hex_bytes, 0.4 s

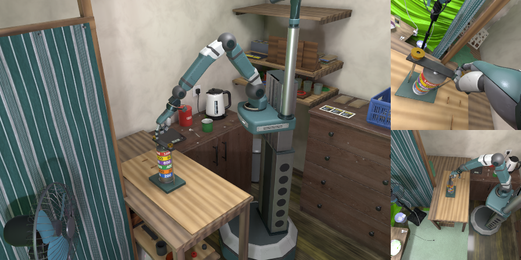R -198 833 1567, 8 100 3, -94 9 -34, 0, tips 33 78 95, 31 105 123, 5 40 64. Base. Camera 1116, -2 46 89, 100 5 0

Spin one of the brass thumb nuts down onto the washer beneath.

73F88F7F980980385DFFF80080080080982E7E8800800800800800800
